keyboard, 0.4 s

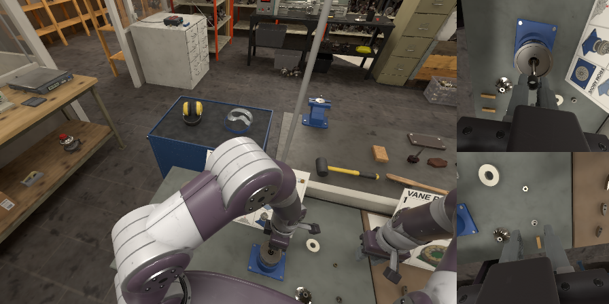R 416 670 206, 1 100 1, 96 0 -27, 32. L 151 686 256, 0 100 1, 30 -1 95, 16. Base. Camera 1764, 0 72 70, 100 0 0

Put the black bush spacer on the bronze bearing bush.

L> f30 x16
